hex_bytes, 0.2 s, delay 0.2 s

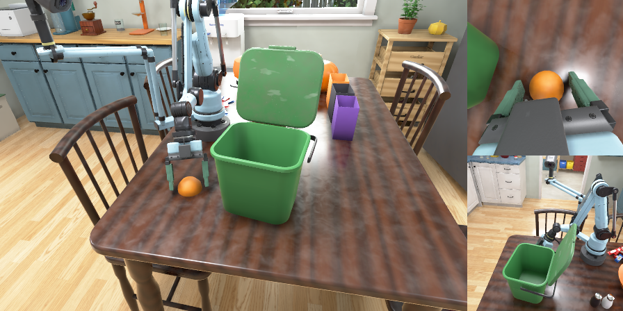R -144 523 659, 7 87 -50, -99 0 -14, 89. Camera 1296, -2 54 84, 100 3 0

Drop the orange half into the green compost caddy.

8087FC8018008008005D1
